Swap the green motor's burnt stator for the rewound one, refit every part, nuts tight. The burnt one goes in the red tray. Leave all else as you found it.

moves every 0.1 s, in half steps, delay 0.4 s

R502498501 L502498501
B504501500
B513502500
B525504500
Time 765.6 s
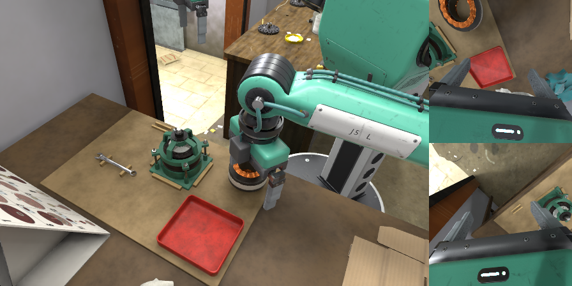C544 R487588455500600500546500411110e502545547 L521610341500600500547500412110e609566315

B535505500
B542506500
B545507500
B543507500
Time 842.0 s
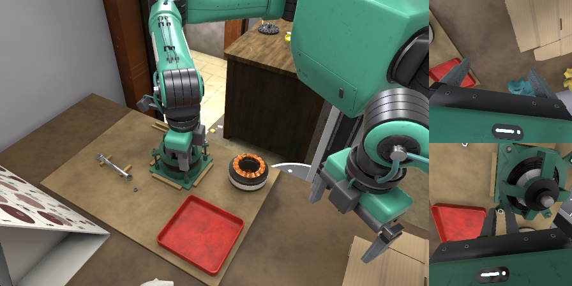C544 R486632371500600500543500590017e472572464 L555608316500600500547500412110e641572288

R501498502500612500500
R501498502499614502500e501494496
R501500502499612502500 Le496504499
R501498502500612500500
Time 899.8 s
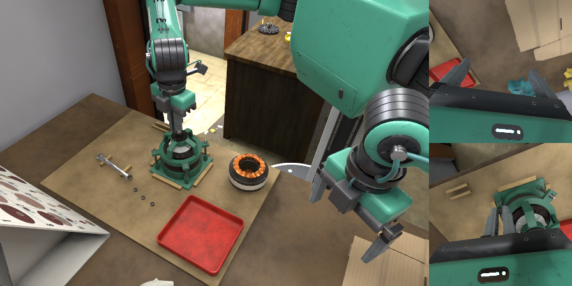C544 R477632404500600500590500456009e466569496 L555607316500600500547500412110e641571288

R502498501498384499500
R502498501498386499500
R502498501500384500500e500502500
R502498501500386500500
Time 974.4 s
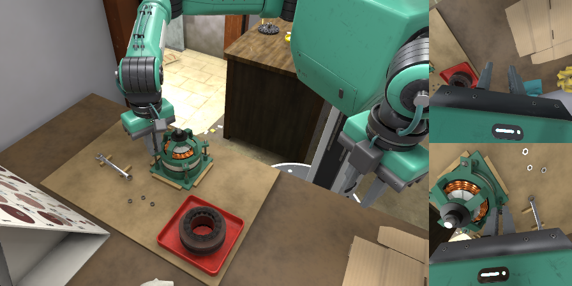C544 R466632383500600500410500457009e468570477 L561595324500600500547500412030e642566288

R501498502500494500508
R501498502500482500500
R501498502500444500500
R501498502500406500500
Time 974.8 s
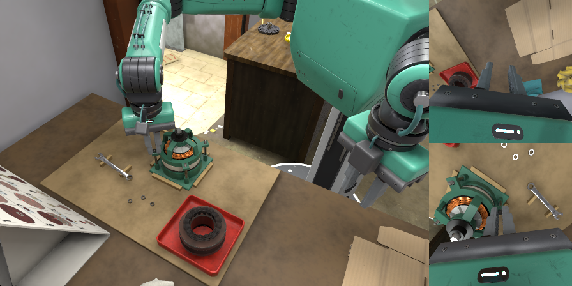C544 R466632383500600500403500475009e468570477 L561595324500600500547500412030e642566288

R501498502500392500500e501502498
R501498502500388500500
R501496502500388500500
R501498502501388498500e501508498
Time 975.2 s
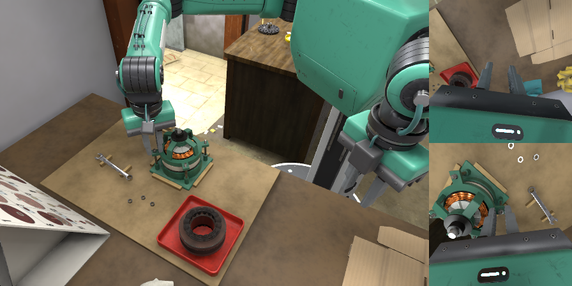C544 R466632383500600500415500447017e468571477 L561595324500600500547500412030e642566288

R499498502500388500500
R499498502500388500500e501500496
R501498502500388500500
R501498502500386500500
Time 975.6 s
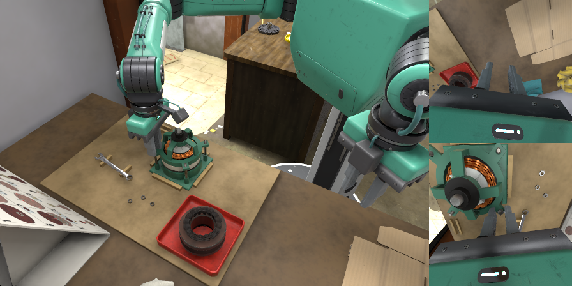C544 R466632383500600500484500401017e468572477 L561595324500600500547500412030e642566288

R501498504501388498500e501502498
R499498504501388498500
R499498502500388500500
R501500502500386500500e501504498
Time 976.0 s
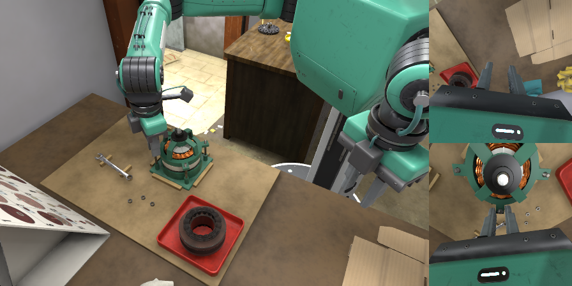C544 R466632383500600500565500424017e468573477 L561595324500600500547500412030e642567288

R501498502498388499500
R501498502498388499500
R501498502500388500500e501500496
R501498502500388500500
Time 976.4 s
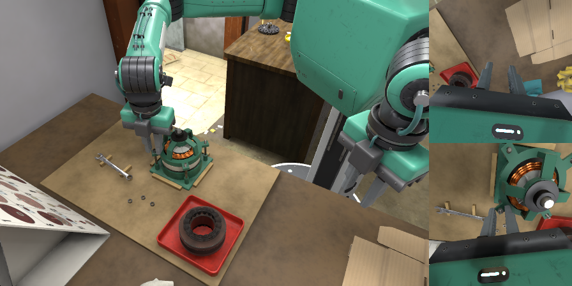C544 R466632383500600500599500489017e468573477 L561595324500600500547500412030e642567288

R501498502500388500500
R501498502500388500500e501506498
R499498502500388500500
R499498502500388500500e501498496
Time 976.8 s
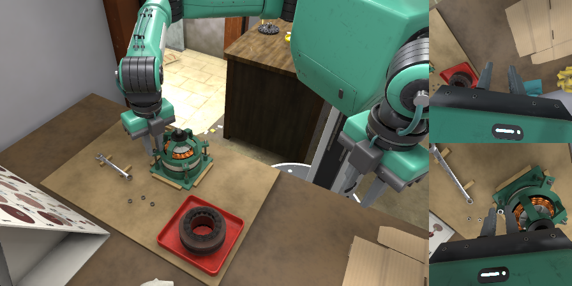C544 R466632383500600500566500576017e468573477 L561595324500600500547500412030e642567288

R501498502498388499500
R501498502498394499483
R501500502500432500500
R501498502500482500500
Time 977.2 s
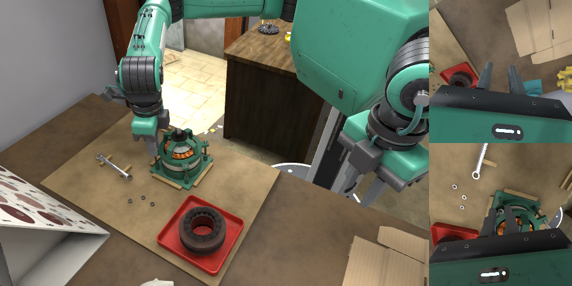C544 R466632383500600500486500599017e468574476 L561595324500600500547500412030e642567288

R501498502500542500500e501496498
R501498502500590500500
R501498502500610500500e501496496
R501498502500612500500
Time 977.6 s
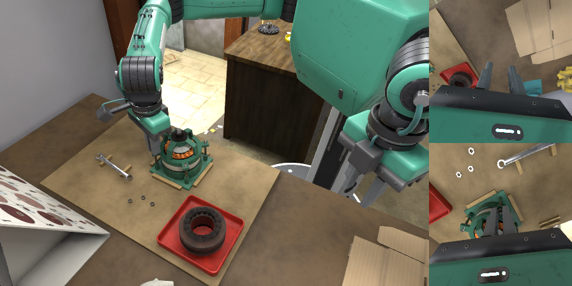C544 R466632383500600500431500573009e468575477 L561595324500600500547500412030e642567288

R501498502500612500500
R502498501499614502500e501496496
R502498501499614502500
R502498501500612500500
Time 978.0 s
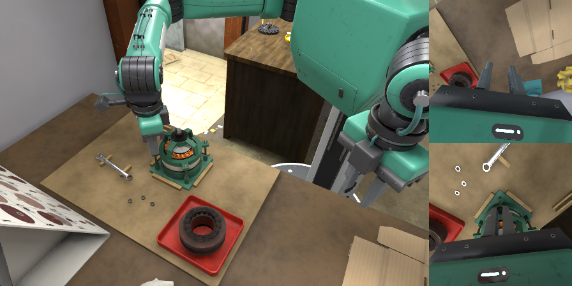C544 R466632383500600500480500598009e468574477 L561595324500600500547500412030e642566288

R502498501500612500500e501498496
R502498501500612500500
R502498501500612500500
R502498501499612502500e501500498
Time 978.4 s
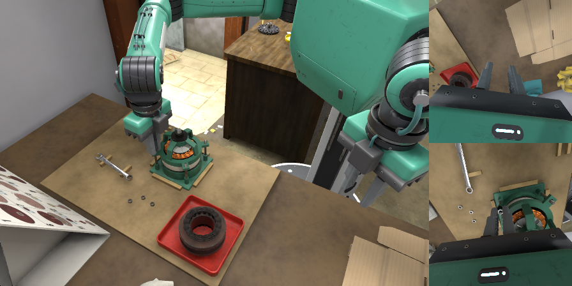C544 R466632383500600500570500572009e468574477 L561595324500600500547500412030e642567288

R502498501499614502500
R502498501500612500500e501494496
R502498501500612500500
R502498501499612502500
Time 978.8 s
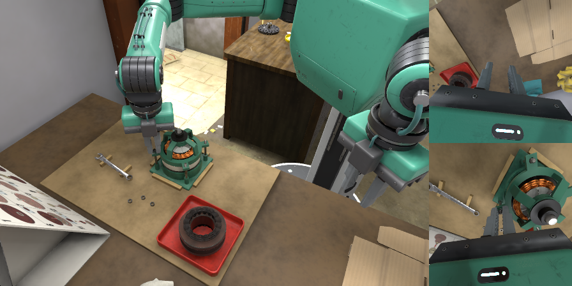C544 R466632383500600500600500494009e468573477 L561595324500600500547500412030e642567288

R502498501499614502500e501502498
R502498501499612502500
R501498502499612502500e501498498
R501498502499606502500
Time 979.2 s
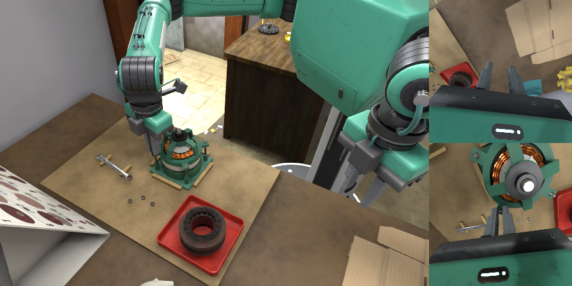C544 R466632383500600500569500427009e468572476 L561595324500600500547500412030e642566288

R501498502500566500500e501496496
R501498502498522499500
hold
hold
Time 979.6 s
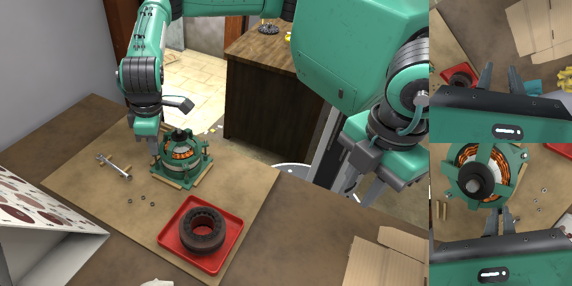C544 R466632383500600500490500401009e468572477 L561595324500600500547500412030e642566288

R501498502500500500510
hold
hold
hold
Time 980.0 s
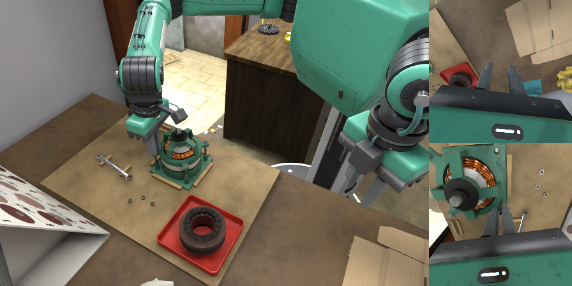C544 R466632383500600500461500408009e468571477 L561595324500600500547500412030e642567288

R499496502500498500500
R499484502500488500500
R501470498500472500500
R503470482498442499500
R504480466500412500500e510498461
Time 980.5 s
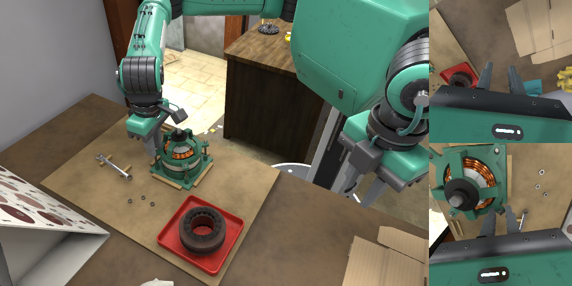C544 R466632383500600500462500408019e468571476 L561595324500600500547500412030e642567288

R503498457500398500500e513504452
R502512452500394500500e515510450
R501522454500394500500e516518446
R501526456500394500500e518520449
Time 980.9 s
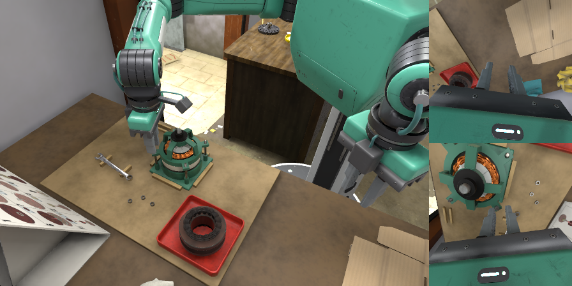C544 R466627380500600500494500400019e468570475 L561595324500600500547500412030e642567288

R502528459498394499500e517522451
R502530459498392499500e519526451
R501534461499392502500e521524452
R503536463499396502500e522522454
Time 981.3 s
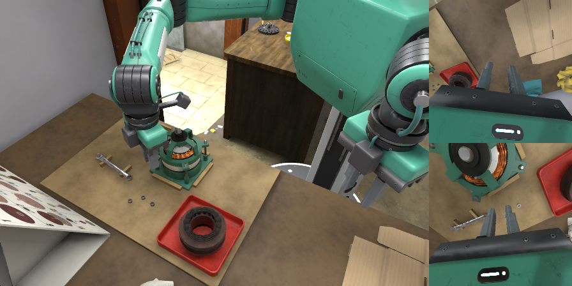C544 R466631368500600500575500433019e472572461 L561595324500600500547500412030e642567288

R500532471498408499500
R501526482498424499500
R500514492500456500500
hold
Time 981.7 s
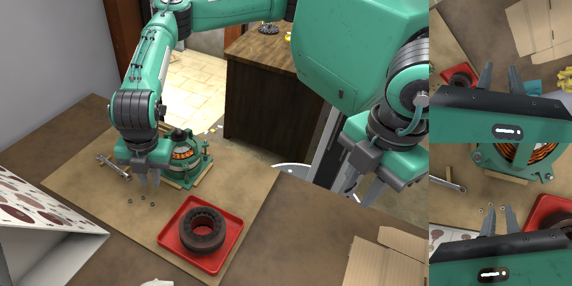C544 R467639359500600500600500508019e477577452 L561596324500600500547500412030e642567288

R501498502499498502500
hold
hold
R501518504
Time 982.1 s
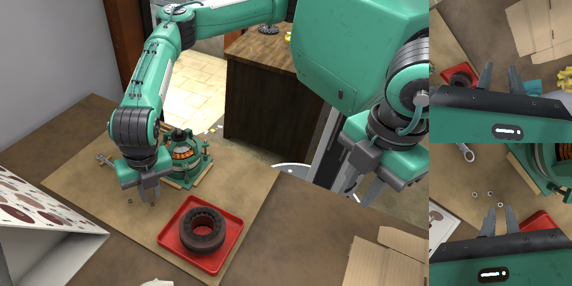C544 R467643356501600500590499543019e478580448 L561595324500600500547500412030e642567288

R500536506
R500534506
R499522504
hold
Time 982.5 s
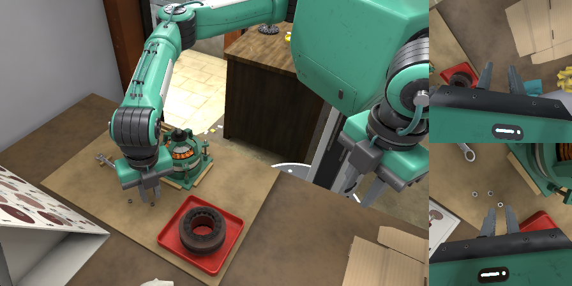C544 R467643356500600500590500543019e478580449 L561595324500600500547500412030e642567288

hold
R501496502500500500481
R501498502
hold
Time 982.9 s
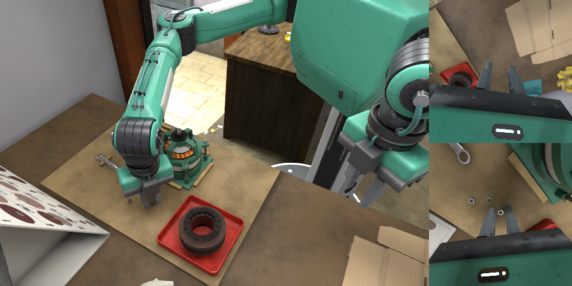C544 R466651356500600500590500543019e478584449 L561595324500600500547500412030e642567288

hold
hold
hold
R504480499498486499500
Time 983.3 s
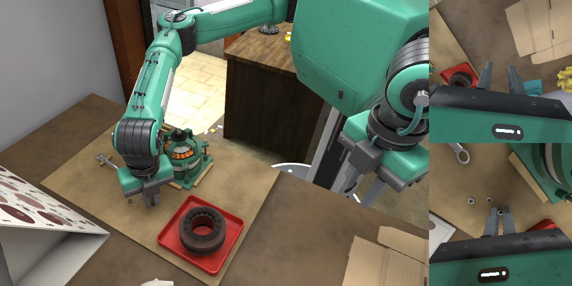C544 R466650356500600500590500543009e479584449 L561595324500600500547500412030e642567288

R511462499498468499500e500476494
R522444503500442500500e499466496
R536434507500416500500e496464505
R545436516500402500500
R551444530500398500500
R554450542501396498500
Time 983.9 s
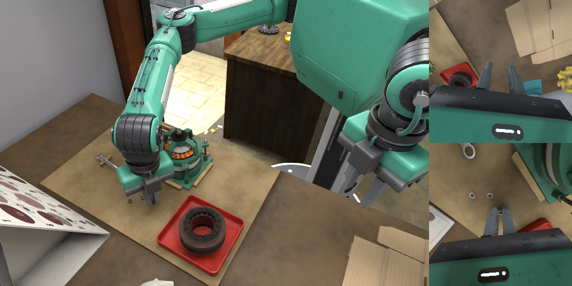C544 R468645356500600500581500558009e478580449 L561595324500600500547500412030e642566288

R558458551501396498500e484476539
R558468557501396498500 Le498500499
R555476561500396500500
R553482566500396500500
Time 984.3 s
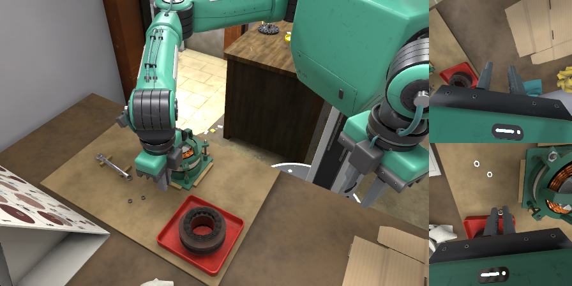C544 R478632360500600499520501598009e475574455 L561595324500600500547500412030e642566288

R550494570502396499500
R543500572502396499500
R534508573501400498500
R516514563501416498500e487512550
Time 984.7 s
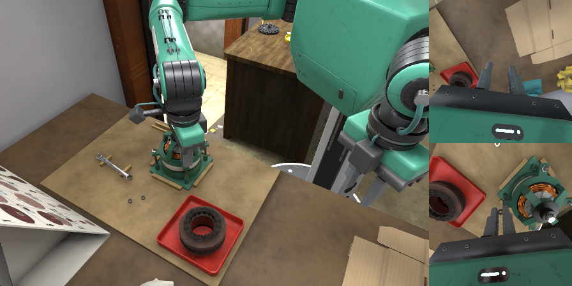C544 R490625372499600499443500582009e471570466 L561595324500600500547500412030e642566288

R500518548501436498500e492508539 Le496502499
R497514524500464500500
R500504508
hold
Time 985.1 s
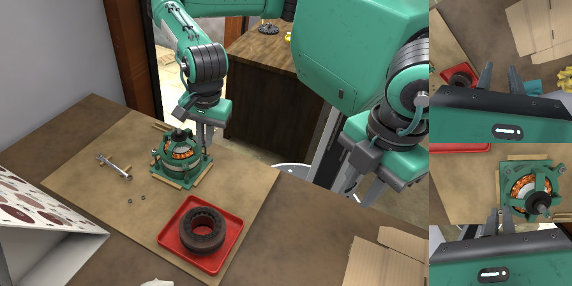C544 R499626387500600499402500520009e468572477 L561595324500600500547500412030e642566288

hold
R499502504
R498504501
R498506501
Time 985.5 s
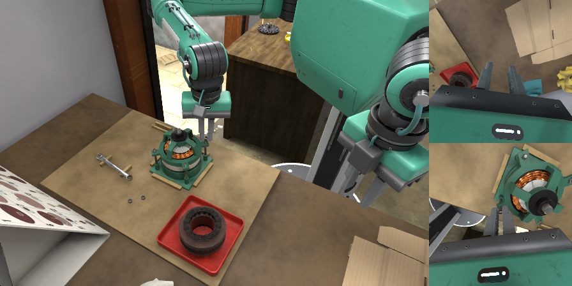C544 R498628392500600500400500497009e467573480 L561595324500600500547500412030e642567288

R499506502
R501508502500500500500
R501512502
hold
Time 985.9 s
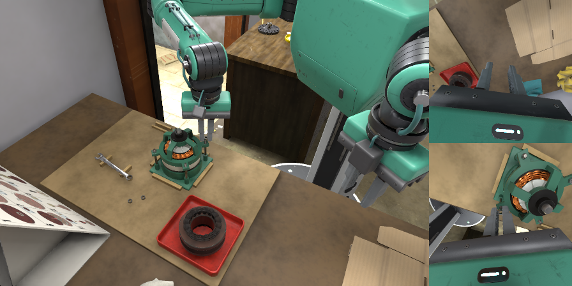C544 R498629392500600500400500497009e467573480 L561595324500600500547500412030e642567288

hold
R501502504500548500500
R501502504500596500500
R501502504500612500500e501500498
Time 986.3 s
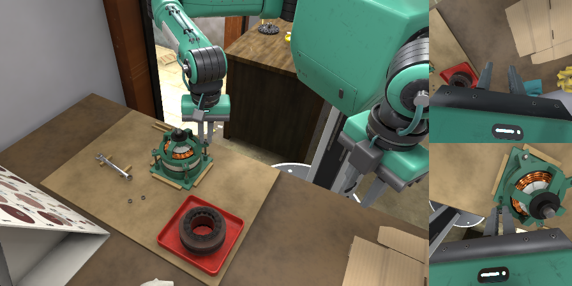C544 R498631391500600500400500497009e467574480 L561595324500600500547500412030e642567288

R503502503500616500500
R503502503500616500500
R503502503500614500500e501498496
R503502503500616500500
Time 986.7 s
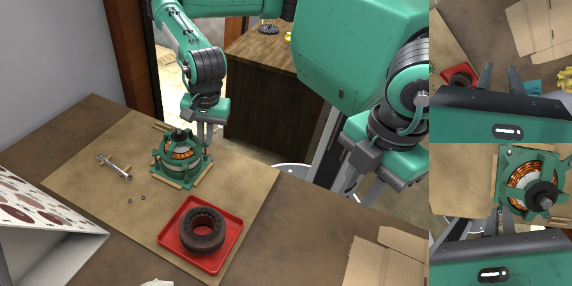C544 R498631391500600500409500542009e467575480 L561595324500600500547500412030e642567288

R503502503500616500500
R504502501500616500500
R504502501500616500500e501496496
R504502501500616500500 Le496494501
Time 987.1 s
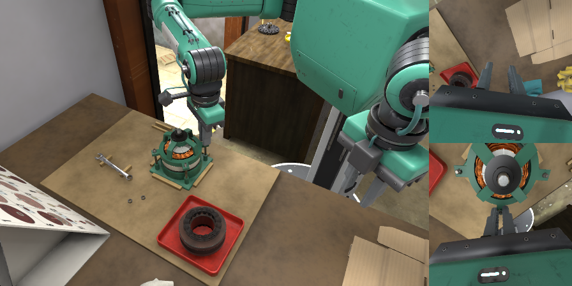C544 R497631392500600500474500597009e467574480 L561595324500600500547500412030e642567288

R504502501500616500500
R504502501500614500500
R504502499500614500500
R504502499498616499500
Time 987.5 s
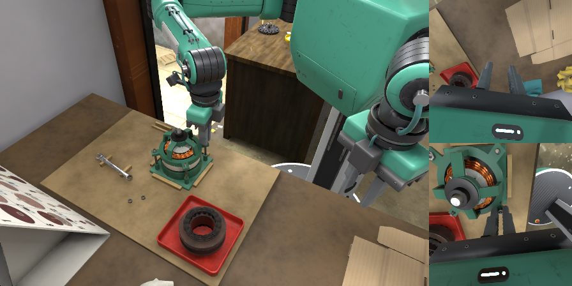C544 R497631392500600500558500582009e467573480 L561595324500600500547500412030e642567288

R502502499498616499500
R502502499498616499500e501500498
R502502501498616501500
R502502501499614502500
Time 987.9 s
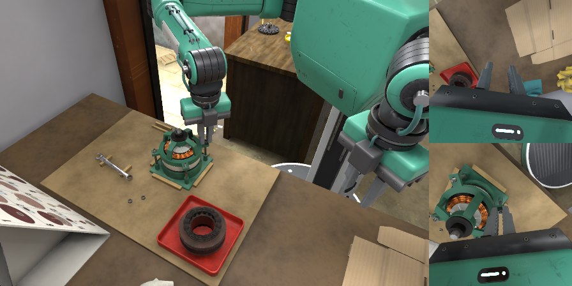C544 R498631392500600501600500508009e467574480 L561595324500600500547500412030e642566288

R500502500500616500500e501500498
R500500500500618500500
R500498500499618502500
R499496502499618502500
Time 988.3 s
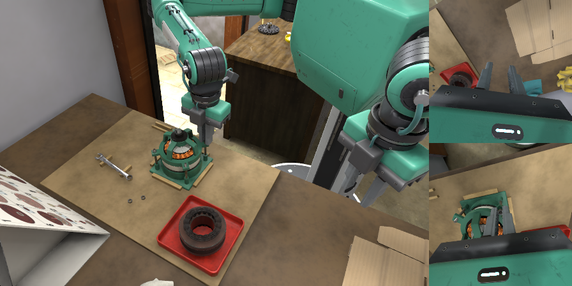C544 R498632392500600500571500429009e467574480 L561595324500600500547500412030e642566288

R499496502499616502500e501492498
R501494502499616502500
R501492504499608502500
R501492504500566500500
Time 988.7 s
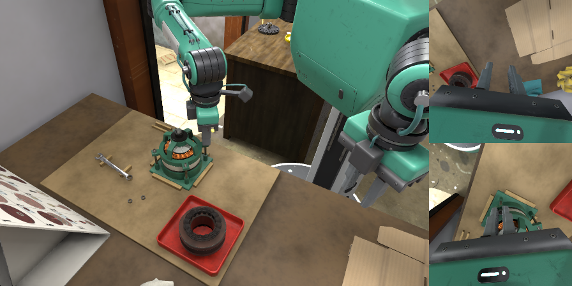C544 R498632392500600500489500401009e467574480 L561595324500600500547500412030e642567288

R501492504500524500500
hold
hold
R501498502500500500500
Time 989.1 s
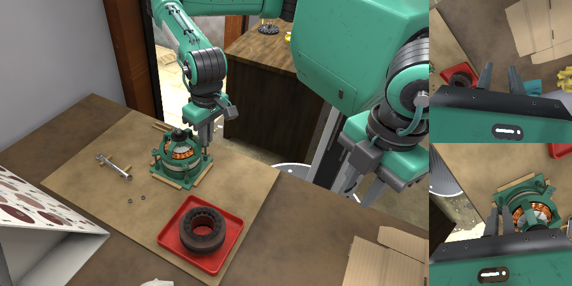C544 R498632391500600500424500435009e467573480 L561595324500600500547500412030e642566288

hold
hold
hold
R501498504500500500510
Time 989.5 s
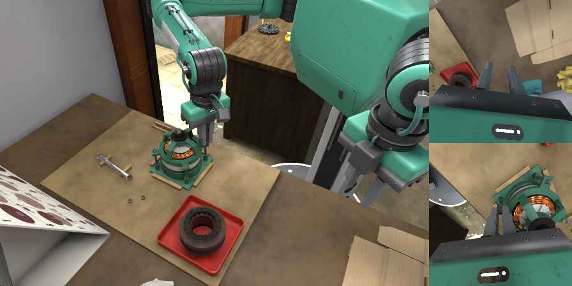C544 R498632391500600500417500444009e467573480 L561595324500600500547500412030e642566288

R501498504500500500508
hold
hold
hold
R501496502500494500500
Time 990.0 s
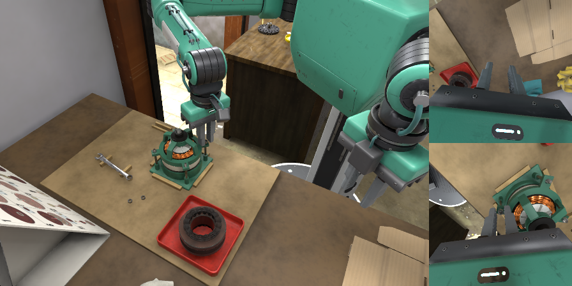C544 R498632392500600500417500444017e467573480 L561595324500600500547500412030e642566288

R501494502500484500500
R501494502500452500500
R501496502500412500500
R501498502500392500500e501500498
R501500502498388499500
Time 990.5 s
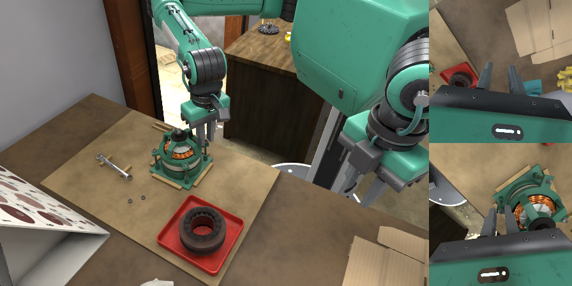C544 R498631392500600500419500441017e467573480 L561595324500600500547500412030e642566288

R501498502498388499500
R499498504500388500500e501498496
R499500504500386500500
R501500502500386500500
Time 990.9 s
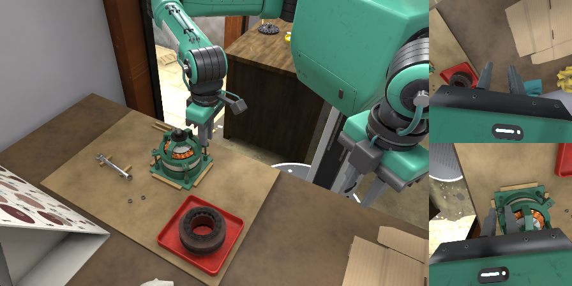C544 R498631392500600500473500404017e467573480 L561596324500600500547500412030e642567288

R501500502500388500500
R502498501500388500500e499500496
R499498502500388500500 Le498496499
R501500502500388500500e501498496
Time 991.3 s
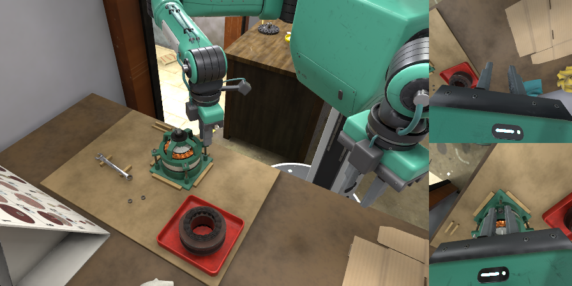C544 R498631392500600500556500417017e467574480 L561595324500600500547500412030e642567288

R501502502500388500500
R499494502500388500500
R501498504500388500500
R501500502500388500500e501498496
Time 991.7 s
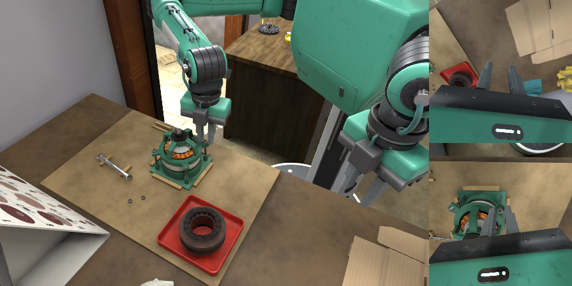C544 R498631392500600500599500488017e467574480 L561596324500600500547500412030e642567288

R499500502500388500500 Le500494500
R499498502500386500500
R501498502500388500500
R501500502500388500500
